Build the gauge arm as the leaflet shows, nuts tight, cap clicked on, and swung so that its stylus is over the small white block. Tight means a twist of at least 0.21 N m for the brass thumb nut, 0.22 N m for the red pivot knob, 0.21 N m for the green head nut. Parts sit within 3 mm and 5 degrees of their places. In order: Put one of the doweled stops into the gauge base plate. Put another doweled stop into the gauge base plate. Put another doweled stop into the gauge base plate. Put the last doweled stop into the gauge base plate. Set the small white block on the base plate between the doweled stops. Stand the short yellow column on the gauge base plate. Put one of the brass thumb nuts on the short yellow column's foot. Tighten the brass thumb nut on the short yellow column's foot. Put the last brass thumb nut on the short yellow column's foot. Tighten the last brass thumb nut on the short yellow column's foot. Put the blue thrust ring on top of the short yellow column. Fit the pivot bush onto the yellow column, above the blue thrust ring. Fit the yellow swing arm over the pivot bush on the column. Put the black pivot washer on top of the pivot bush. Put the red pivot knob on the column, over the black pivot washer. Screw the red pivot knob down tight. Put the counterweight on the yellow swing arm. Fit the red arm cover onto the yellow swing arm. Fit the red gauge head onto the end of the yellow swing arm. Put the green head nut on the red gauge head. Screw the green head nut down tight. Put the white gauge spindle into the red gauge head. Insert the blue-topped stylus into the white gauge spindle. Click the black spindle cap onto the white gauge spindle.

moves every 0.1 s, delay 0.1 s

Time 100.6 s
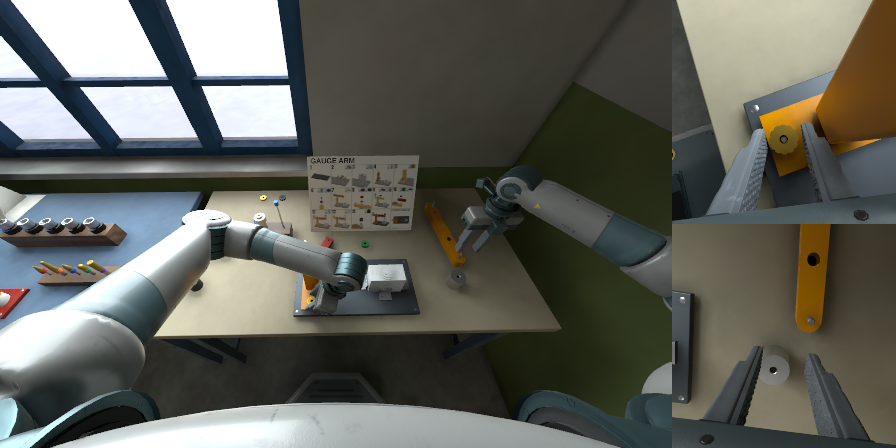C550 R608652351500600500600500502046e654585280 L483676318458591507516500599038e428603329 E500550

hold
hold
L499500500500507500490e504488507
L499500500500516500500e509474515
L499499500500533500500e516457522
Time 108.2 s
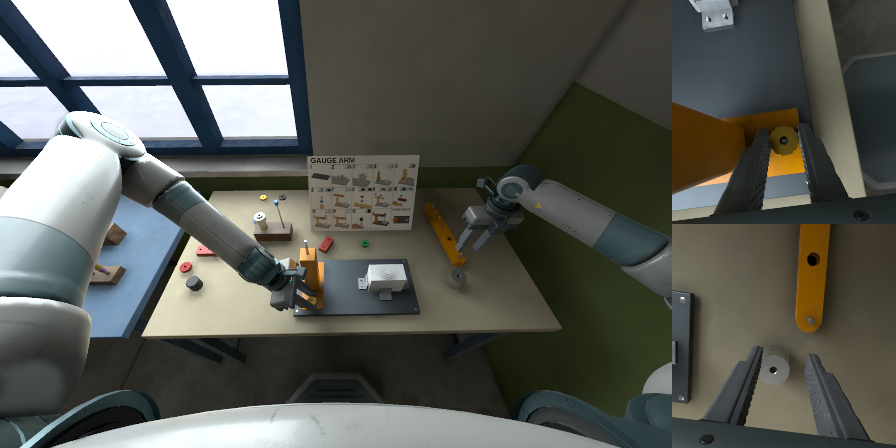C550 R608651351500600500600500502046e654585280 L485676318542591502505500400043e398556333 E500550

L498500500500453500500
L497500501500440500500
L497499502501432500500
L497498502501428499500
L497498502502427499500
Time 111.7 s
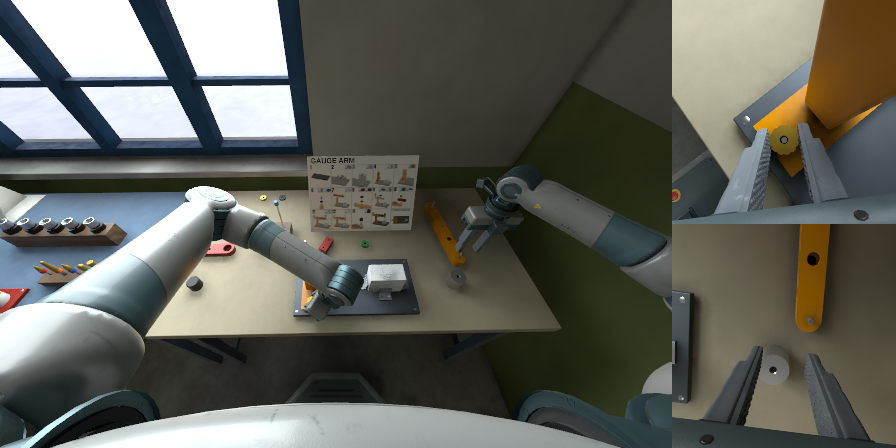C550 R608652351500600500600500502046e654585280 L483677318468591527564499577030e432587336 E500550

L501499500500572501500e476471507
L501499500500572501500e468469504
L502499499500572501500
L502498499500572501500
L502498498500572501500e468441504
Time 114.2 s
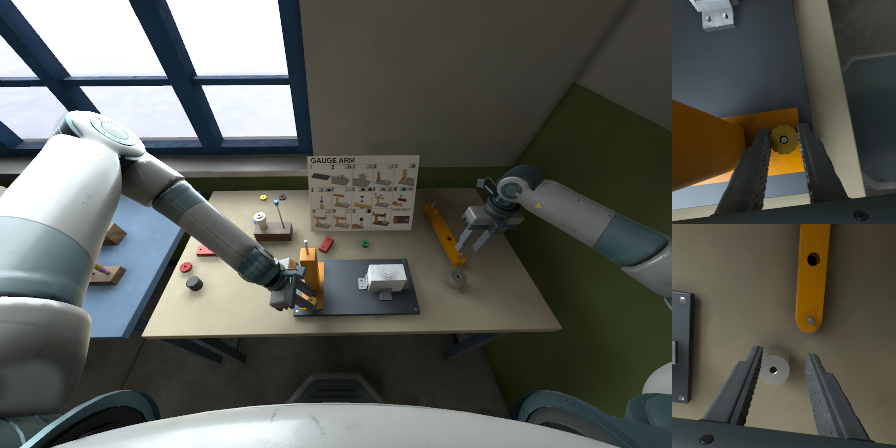C550 R608651351500600500600500502046e654585280 L485677318543590501503500400038e401553334 E500550

L499498499500468500500
L497500500500453500500
L497500501500440500500
L496499502501432500500
L497499502501428499500
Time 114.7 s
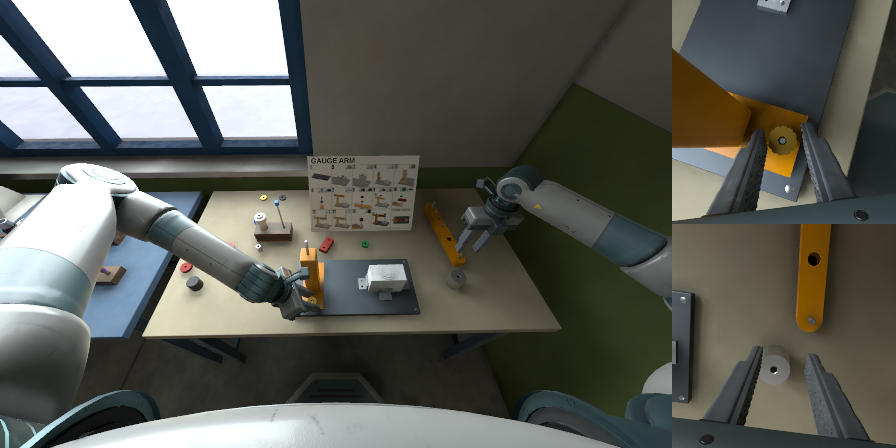C550 R608652351500600500600500502046e655585280 L485677318533591525561500420038e390579325 E500550

L497499502501427499500
L497499501501428499500
L496499500501430500500e554561492
L496499499502430501500e557556491
L497499498501429501500e558548491
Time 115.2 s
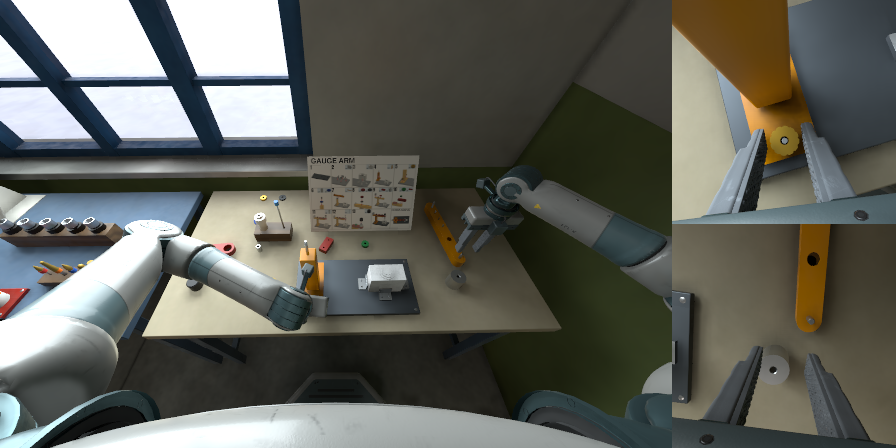C550 R608652351500600500600500502046e654585280 L484677319498591541600499506038e406606320 E500550

L498499497501428501500e556529500
L498499496501427501500e552508511
L498498497501429501500e544493517
L499498497501433501500e533484519
L499498497500445501500e521480518
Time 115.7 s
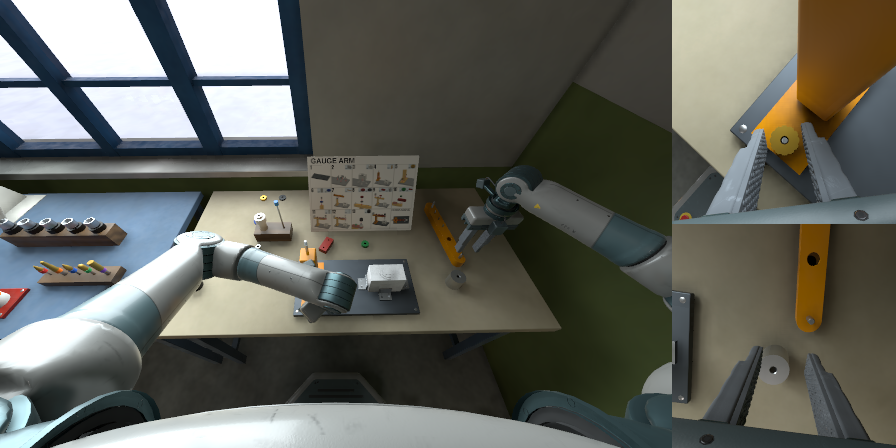C550 R608652351500600500600500502046e654585280 L482677318464591521551500586038e424612322 E500550

L499498497500459500500e513479516
L499498498500475500500
hold
hold
hold
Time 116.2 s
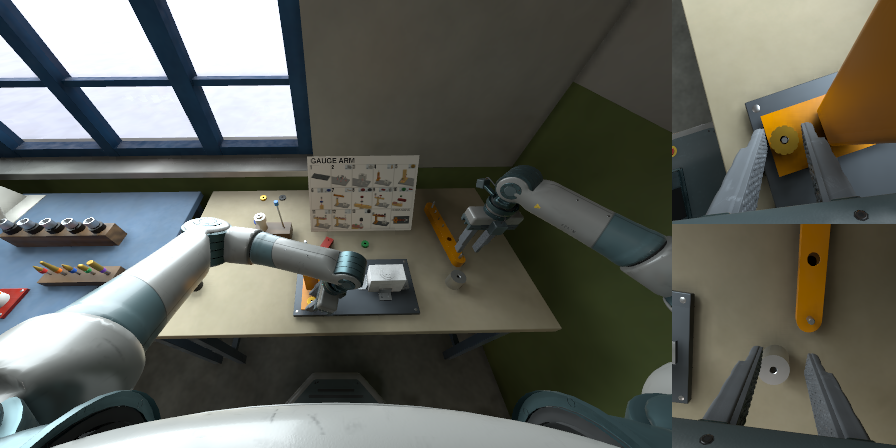C550 R608652351500600500600500502046e654585280 L483676318458591507516500599038e427607326 E500550

hold
hold
hold
L499500499
L499501499
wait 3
L499499500500506500490e503488508
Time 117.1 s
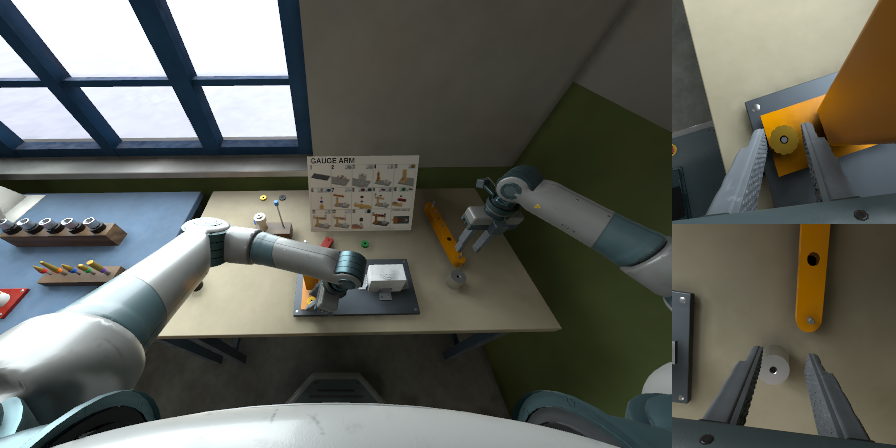C550 R608652351500600500600500502046e654585280 L483677318458591507516500599038e427607326 E500550

L499499500500515500500e507474516
L500499501501532500500e516449529
L500499501501547500497e520441530
L500499502500560500500
L500499502500567500500e502460515
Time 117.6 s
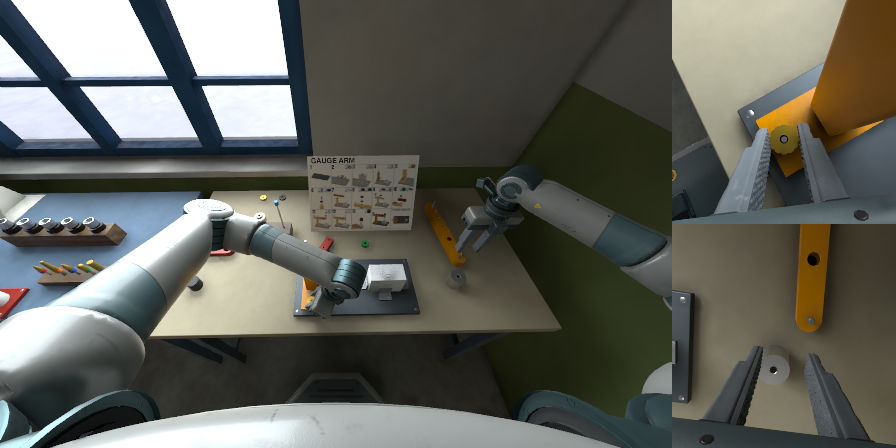C550 R608652351500600500600500502046e654585280 L483677318462591518542499591030e431595333 E500550

L500499502500571501500
L501499501500572501500e478469508
L501498501500573501500e468468504
L502498500500573501500
L502498499501573501500
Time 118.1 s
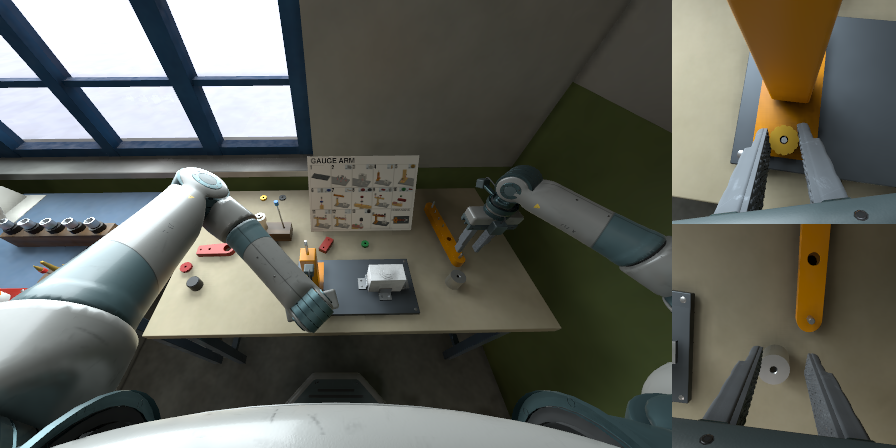C550 R608652352500600500600500502046e654585280 L484677319497591542600499508030e424578338 E500550

L502498498501573501500e469442504
L501498497501571501500e458450497
L500498497501569501500e450458491
L500498497501564501500e452469488
L499497497501559500500e465474489
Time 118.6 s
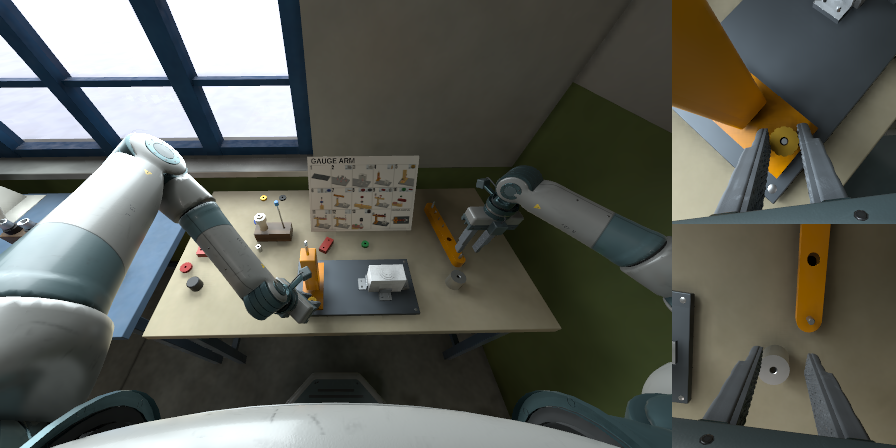C550 R608652351500600500600500502046e654585280 L485678318533591526563499422030e407560336 E500550

L499497497501551500500e478478493
L498497498501541500500e489483496
L499497499501529499500e494488498
Re498503502 L499497499
hold
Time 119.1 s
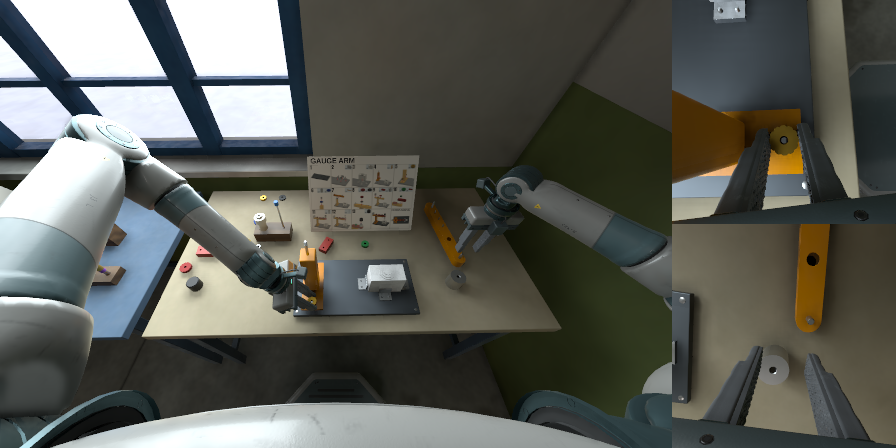C550 R608652351500600500600500502046e654586280 L485678317542591502506499400030e402554334 E500550

L499497500501503500500
L499497500501501500500
hold
hold
L499498500500493500515e487511494
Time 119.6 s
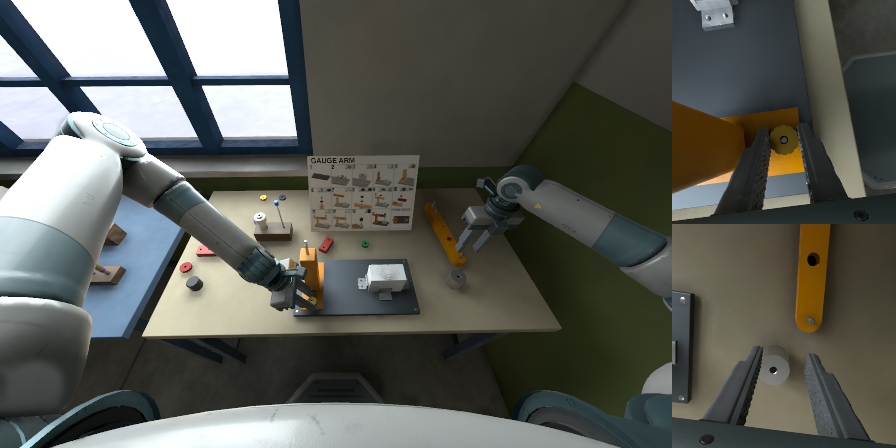C550 R608651351500600500600500502046e654586280 L485677318542591501502500400030e402553334 E500550

L499498500500484500508e472527486
L499500499500468500500
L498500499500453499500
L497500501501440499500
L497499502501432499500
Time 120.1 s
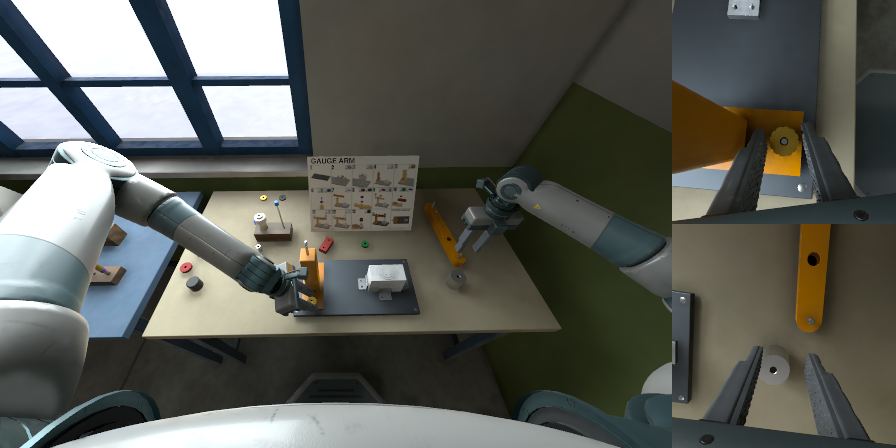C550 R608652351500600500600500502046e654586280 L485677318540591512530500404038e392566329 E500550

L497498502501428500500
L497498502501427500500
L497498501501428500500e548570490
L497499500502430500500e555561493
L497499499502430500500
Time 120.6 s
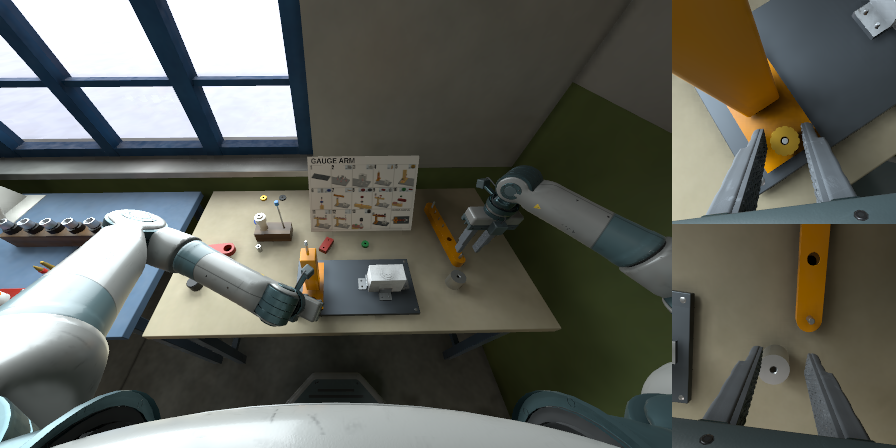C550 R608652351500600500600500502046e654586280 L484677319510591540597500478038e401603320 E500550

L497499498502429500500e556548491
L497499497501428500500e556528500
L498499496501427501500e553504514
L498498497500429501500e546483524
L499498497500433501500e537470528
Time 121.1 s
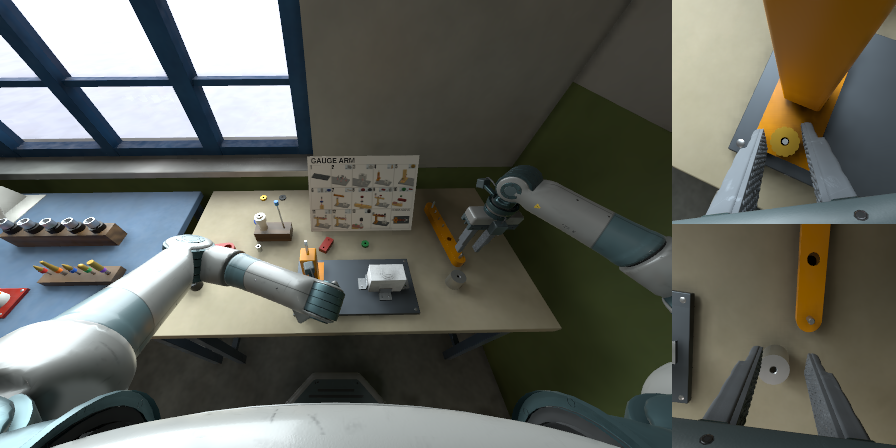C550 R608652351500600500600500502046e654586280 L483677319475591533579499561038e418614320 E500550

L499497498500445500500e524468525
L499498497500458500500e515473519
L499498497500474500500
L499499498
hold
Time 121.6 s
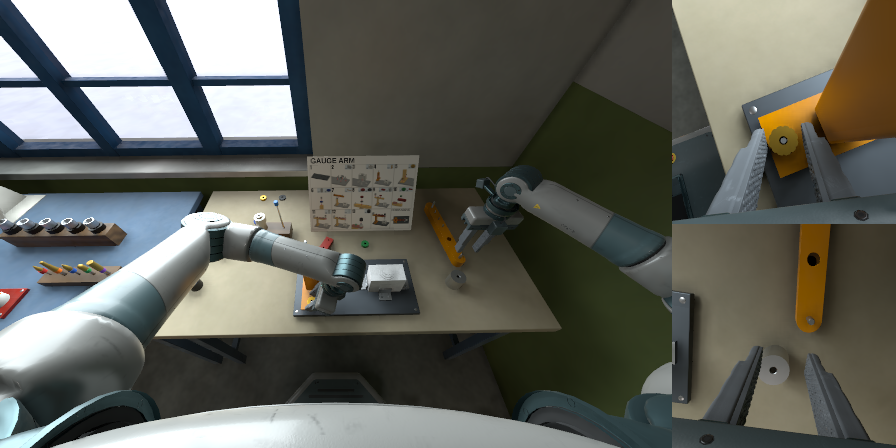C550 R608652351500600500600500502046e654586280 L482677318458591507517500599038e428603328 E500550

hold
hold
L499499499500507500490e505487507
L500499500501516500500e510474515
L500499501501533500500e516457523
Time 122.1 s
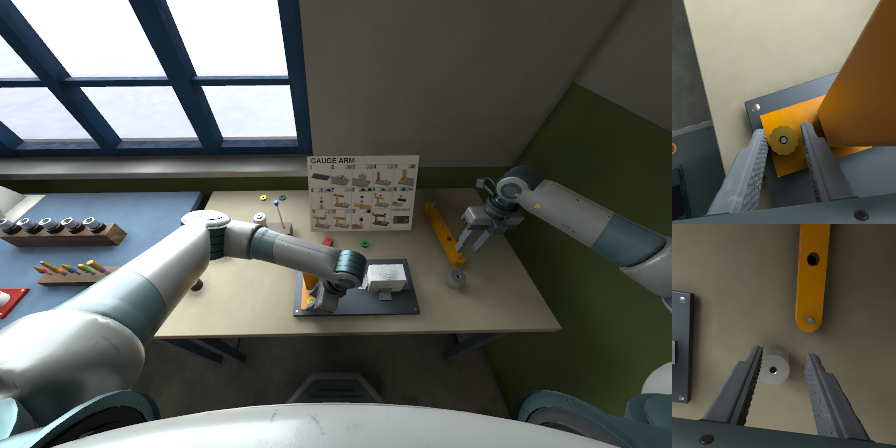C550 R608652351500600500600500502046e654586280 L483677318459591507518500598030e429600330 E500550

L500499501501547500500
L500499502500560500497
L500499502500567500500
L501499502500571501500
L501499501500573501500e480469507
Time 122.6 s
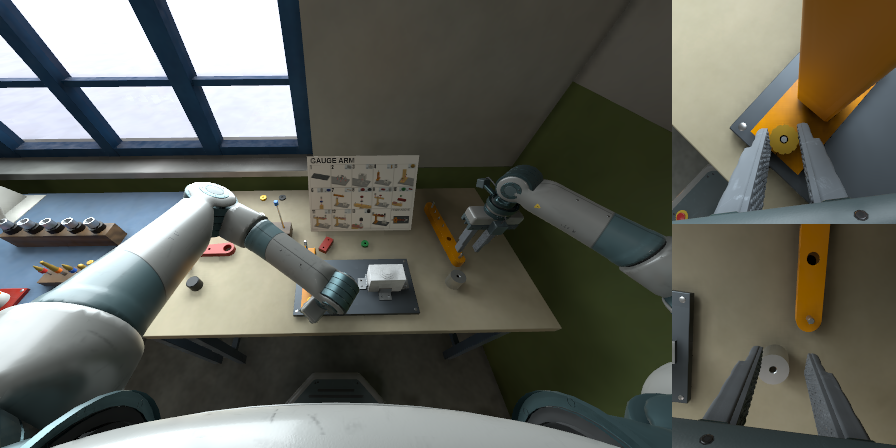C550 R608652351500600500600500502046e654586280 L483677319474591533577499564030e431585337 E500550

L502499501500573501500e467469504
L502498500500573501500
L502498499501573501500
L502498498501573501500
L501498497501572501500e458448498
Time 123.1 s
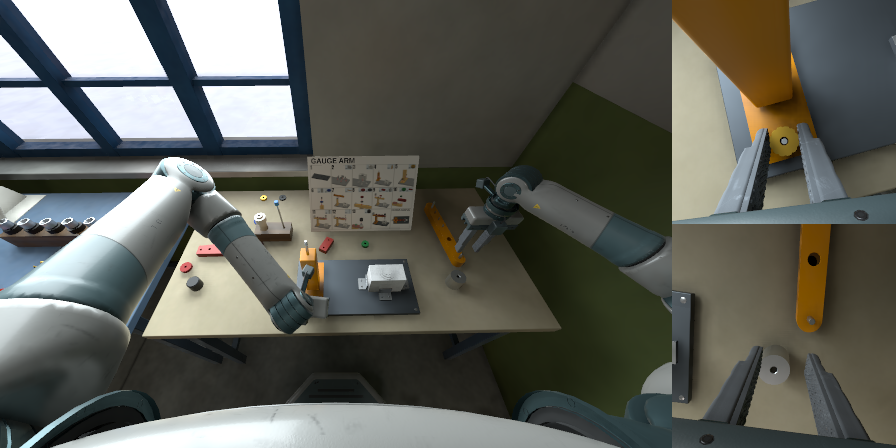C550 R608652351500600500600500502046e654586280 L484678319510591541598499479030e421574338 E500550

L500498496500569501500e450458491
L500497496501564501500e452469488
L499497496501559501500e464475489
L499497497501551500500e476477493
L499497498501541500500e488483496
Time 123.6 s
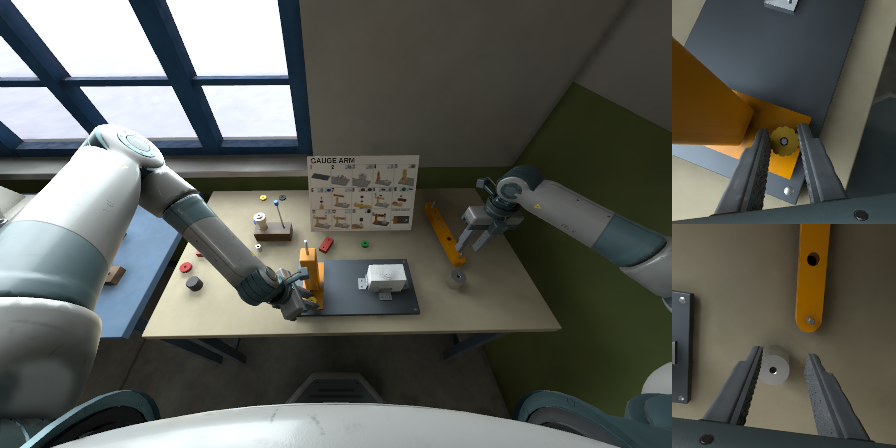C550 R608651351500600500600500502046e654586280 L485677318538591517542500409030e405558335 E500550

L499497498501529499500e494488498
L499497499501517499500
hold
hold
hold
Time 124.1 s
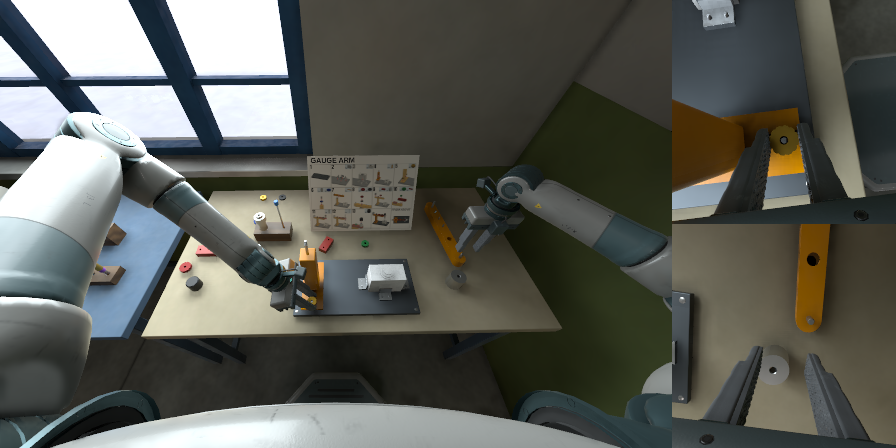C550 R608651351500600500600500502046e654586280 L485677317543591501502500400030e402553334 E500550

hold
L499498500500493500508e487511494
L499498500500484500500e473527486
L499499500500468500500
L498500500500453500500
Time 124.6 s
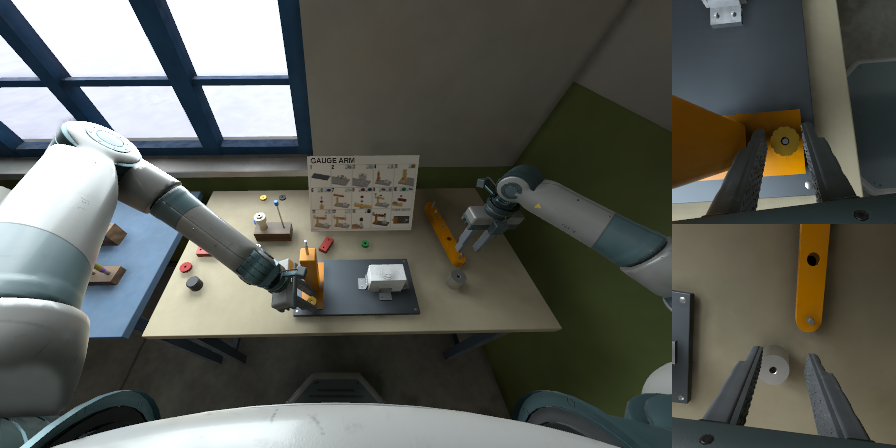C550 R608652351500600500600500502046e654586280 L485677318542591505512500401038e398556333 E500550

L497500501501440500500
L497499502501432500500
L497498502501428500500
L497498502501427499500
L497498500502428499500
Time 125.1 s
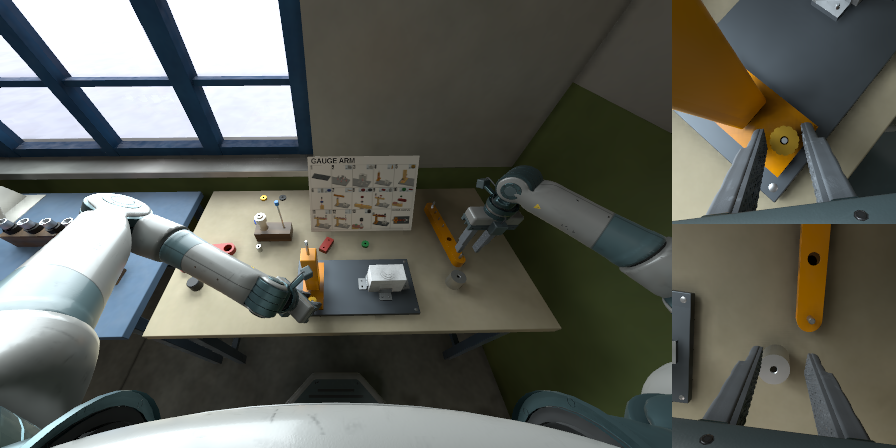C550 R608652351500600500600500502046e654586280 L485677319521591535587500450038e394592322 E500550

L497499499502430500500e554562492
L497499499502430500500
L497499498501429500500e557547491
L497499497501428500500e555528500
L497499497500427501500e553505513
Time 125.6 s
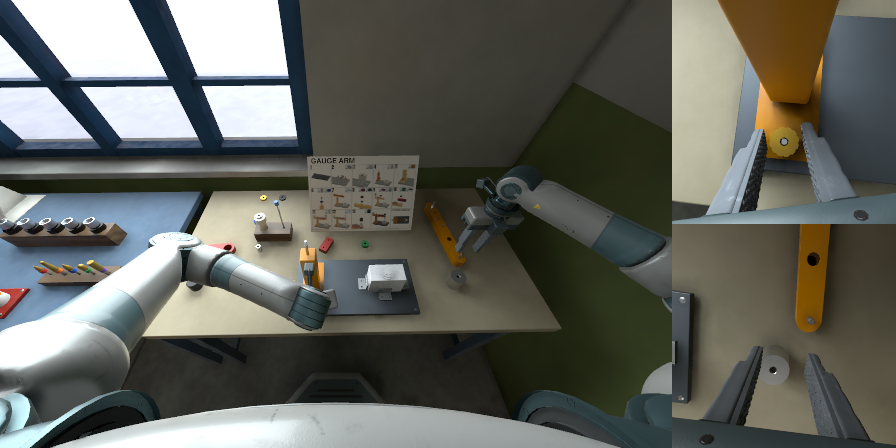C550 R608652351500600500600500502046e654586280 L483677319483591537590499544038e414614318 E500550

L498498497500429501500e547483524
L499498497500433501500e537470529
L499498497501444501500e525468526
L499498497501458500500e515473519
L499498498500474500500
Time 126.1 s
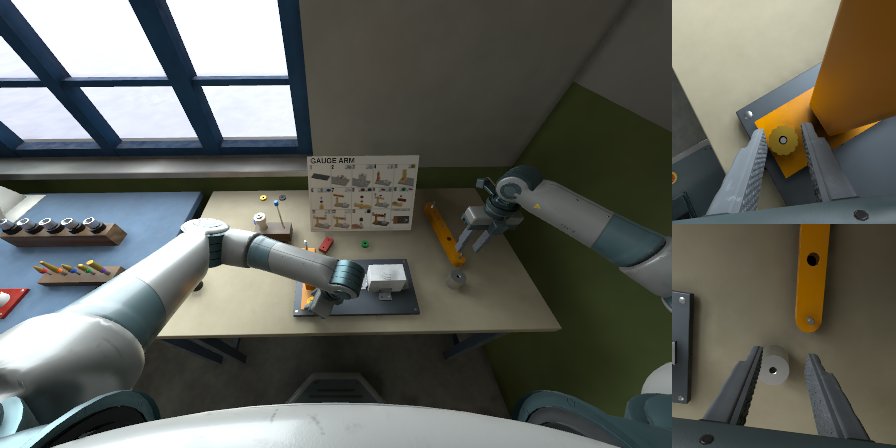C550 R608652351500600500600500502046e654586280 L482677318460591513531500595038e426607326 E500550

hold
hold
hold
hold
L499499499500507500490e504487508
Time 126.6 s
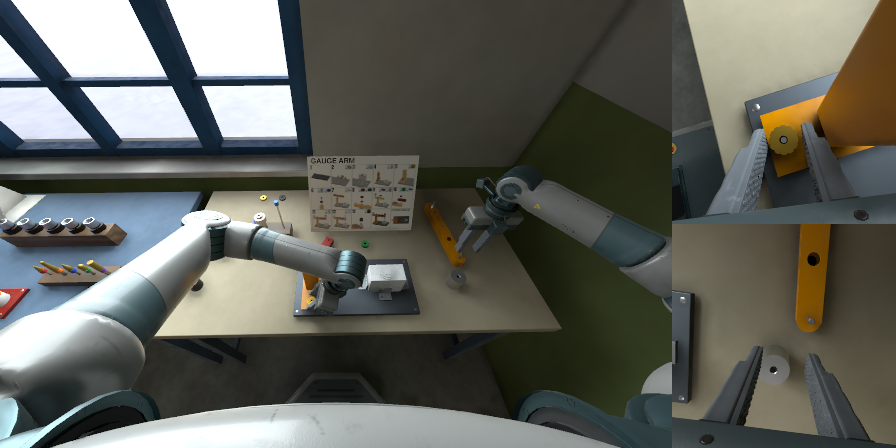C550 R608652351500600500600500502046e654586280 L483677318458591506515500599038e428603328 E500550

L500499499500516500500e509474515
L500499500501532500500e516457523
L500499501501547500500
L500499502500560500500
L500499502500568500497
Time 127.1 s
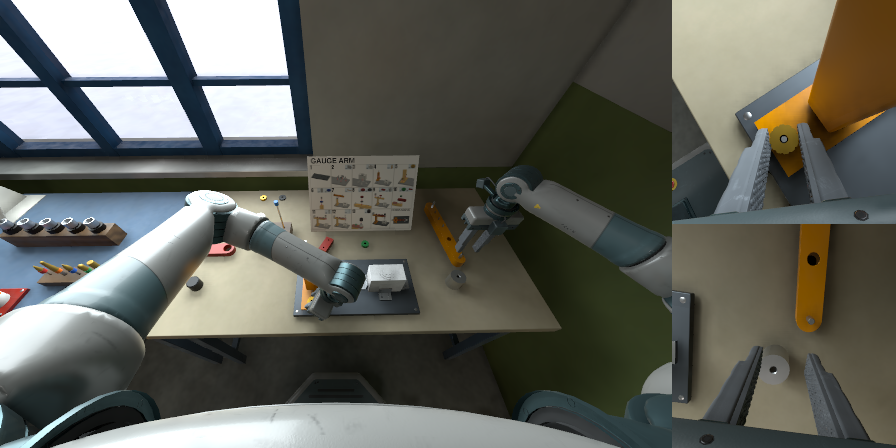C550 R608652351500600500600500502046e654586280 L483677318466591524556499583030e432591335 E500550

L501499502500571501500
L501499501500572501500e478470507
L502499501500572501500e467470504
L502499500500573501500
L502498499501573501500
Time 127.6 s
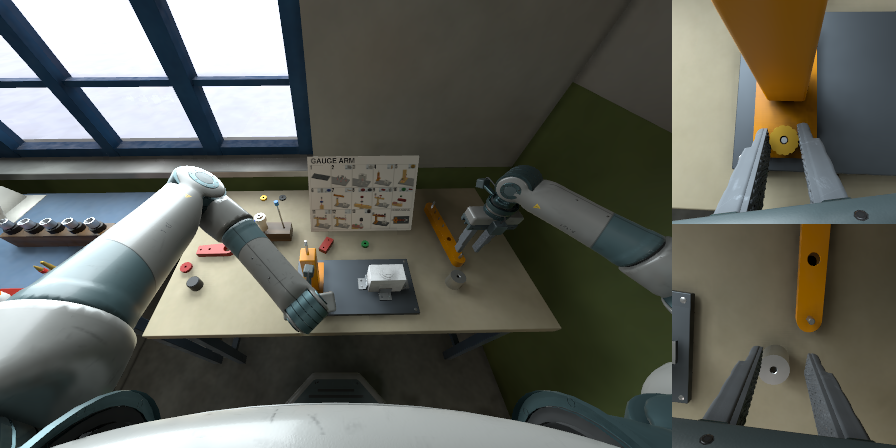C550 R608652352500600500600500502046e654586280 L484678319497591542600499509030e427581338 E500550

L502498498501573501500e469443504
L501498497501571501500e460449498
L501498497501569501500e451459491
L500497497501564501500e452468488
L499497497501558500500e465474489
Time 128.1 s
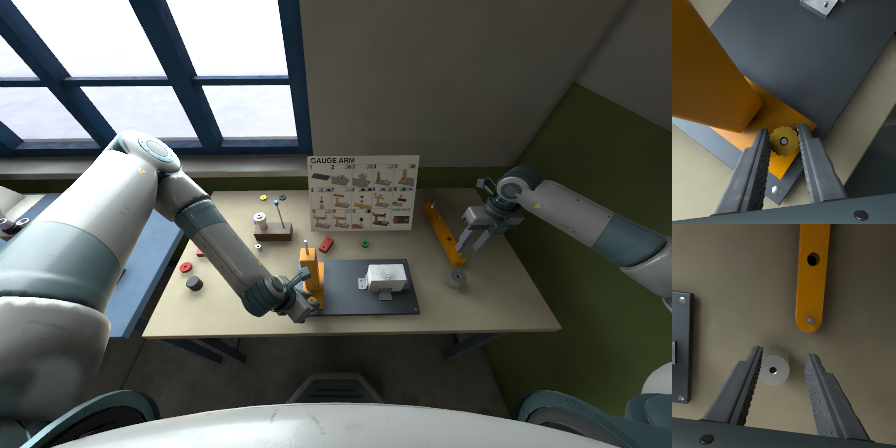C550 R608652351500600500600500502046e654586280 L485678318533591526562499422030e411563337 E500550

L499497497501551500500e478478493
L499497498501541500500e488483496
L499497498501529500500e494489498
L499497499
L499497499501507499500
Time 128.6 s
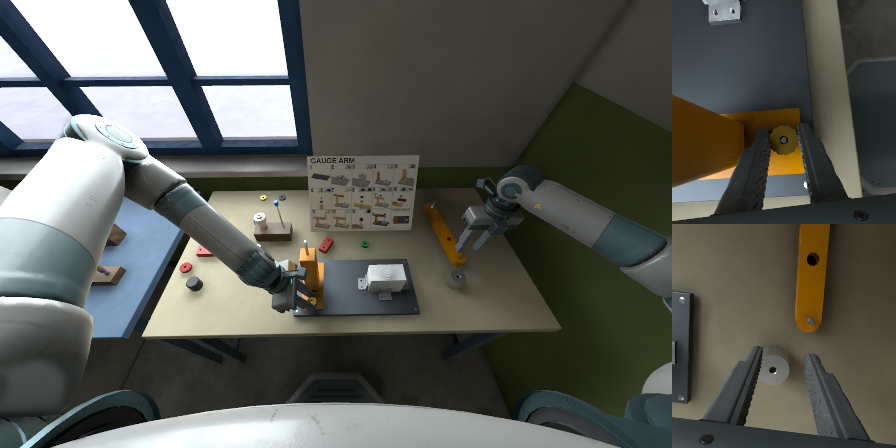C550 R608652351500600500600500502046e654586280 L485678317542591502506500400030e402554334 E500550

hold
hold
hold
L500498500500494500515e490510495
L500498500500485500508
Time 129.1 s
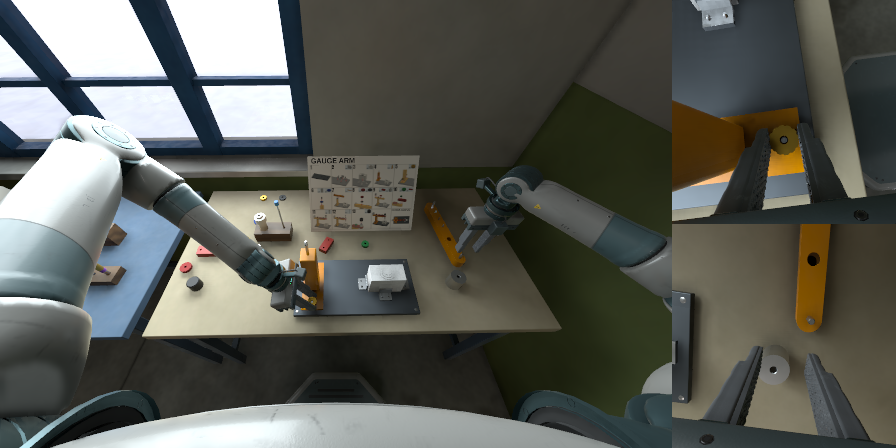C550 R608652351500600500600500502046e654586280 L485678318542591502504500400043e400555334 E500550

L499499500500468500500e464550477
L498499500500453500500
L497500501500440500500
L496499502501432500500
L496499502501428499500
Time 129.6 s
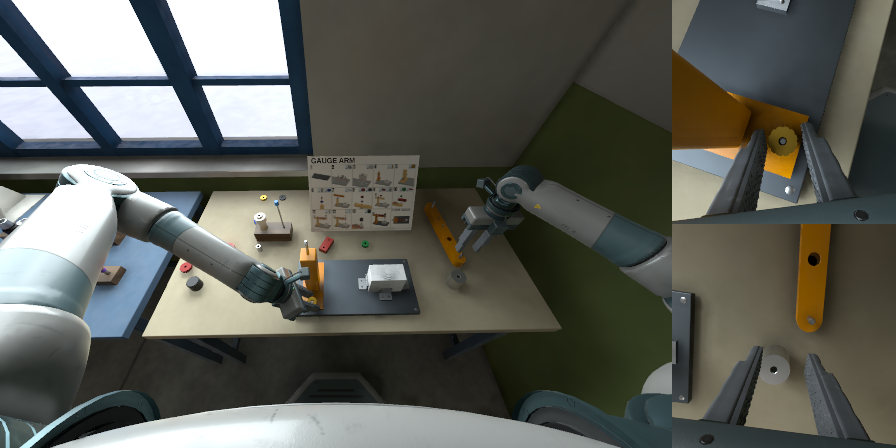C550 R608651351500600500600500502046e655586280 L485677318533591525560500420038e390579325 E500550

L497498502502427499500
L497498501502428499500
L497499500501430500500e555561492
L497499499501430500500
L497499498501429500500e557546491
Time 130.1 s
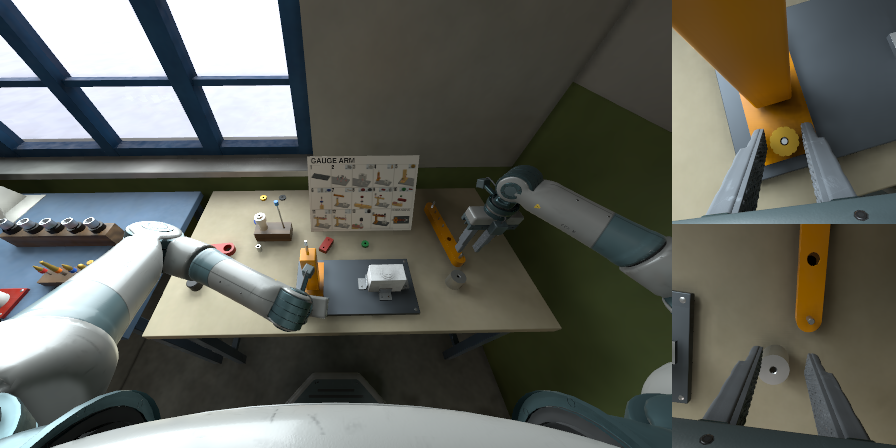C550 R608652351500600500600500502046e654586280 L484677319498591541600499505038e406607319 E500550

L497499497501427501500e556528500
L497499497501427501500e554505513
L498498497501429501500e547484524
L499498497501433501500e537470529
L499498497500444500500e525468525
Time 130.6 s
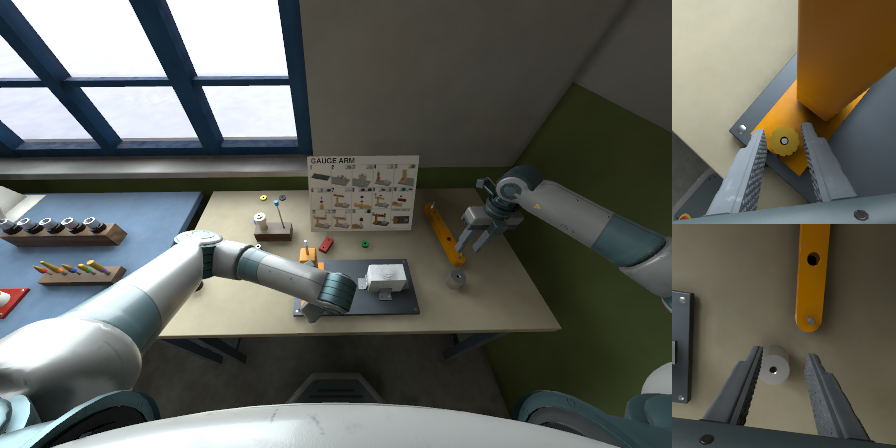C550 R608652351500600500600500502046e654586280 L483678318466591525559500581038e422612321 E500550

L499498497500458500500e515473519
L499498498500475500500
L499498498500487500500
hold
hold
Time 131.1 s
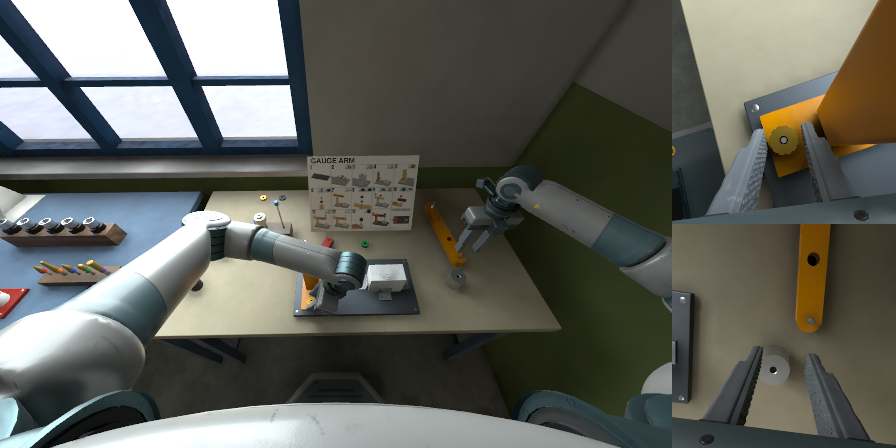C550 R608652351500600500600500502046e654586280 L483677318458591507516500599038e428603328 E500550

hold
hold
L500500500500507500489e504488507
L500500500500516500500e509474515
L500500500500533500500e516457523
L500499501500547500500
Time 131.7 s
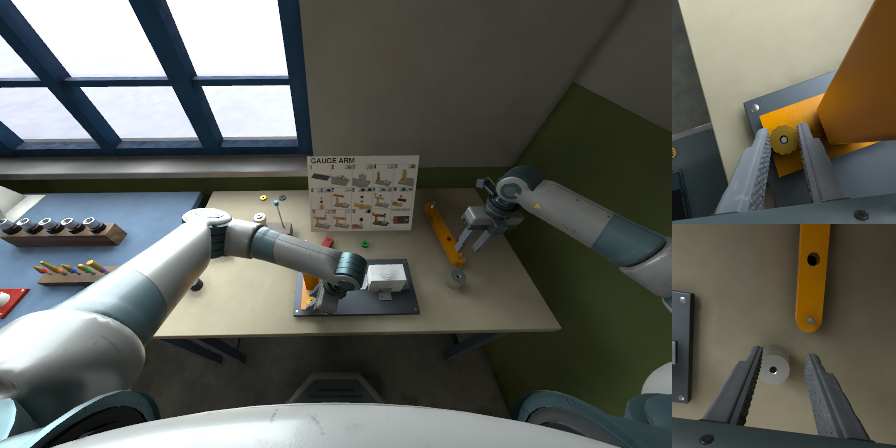C550 R608652351500600500600500502046e654586280 L483677318459591509521500598030e429601330 E500550

L500499502500560500500
L500499502500567500500
L501499502500571500500
L501499501500573500500e477469507
L502499501500573501500e466470504
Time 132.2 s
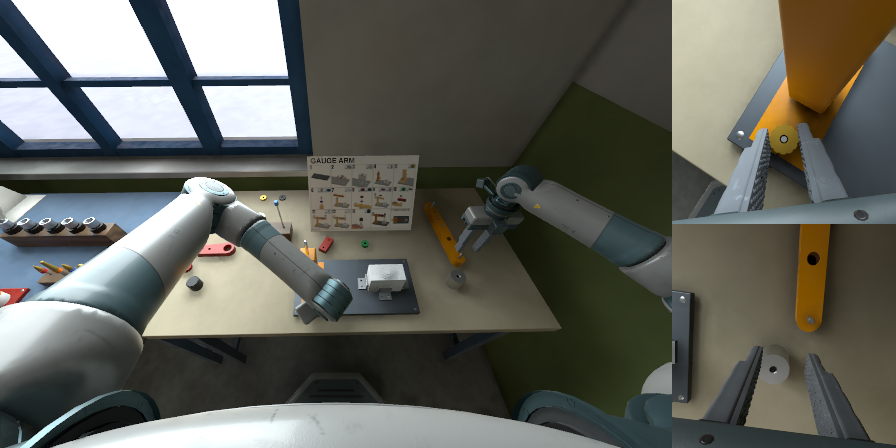C550 R608652352500600500600500502046e654586281 L483678319481591538588499547030e430583338 E500550

L502498500501573501500
L502498499501573501500
L502498498501573501500
L501498498500571501500e460447498
L501498497500569501500e452459491
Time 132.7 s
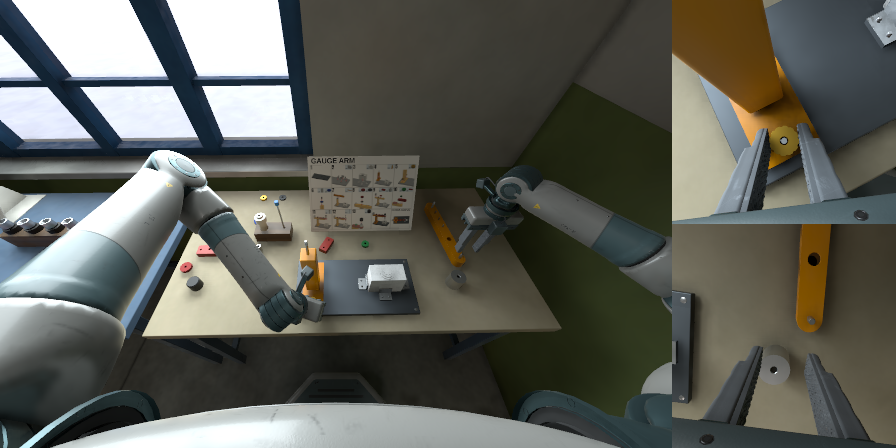C550 R608652351500600500600500502046e654586280 L485678319522590537587499451030e416566338 E500550

L500497497501564501500e453469488
L499497497501559500500e463474489
L499497497501551500500e477478493
L499497498501541499500e489483496
L499497498501529499500e496487499
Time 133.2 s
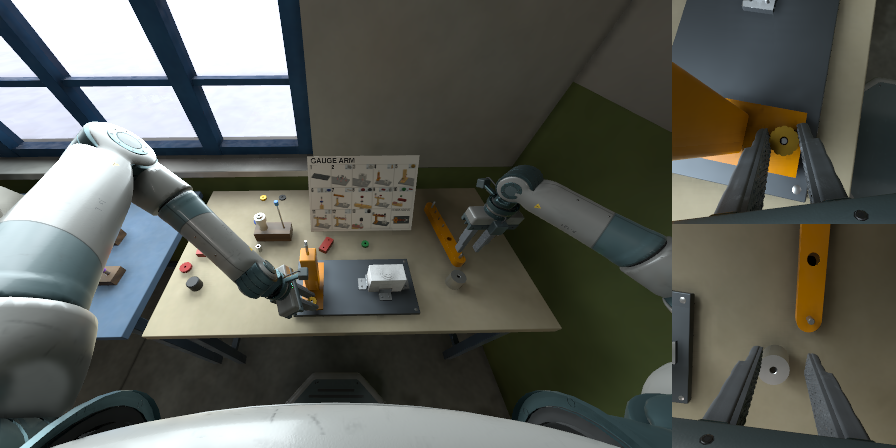C550 R608652351500600500600500502046e654586280 L485678318541591508522499402030e402555335 E500550

L499497499
hold
L499497500501502500500
hold
hold
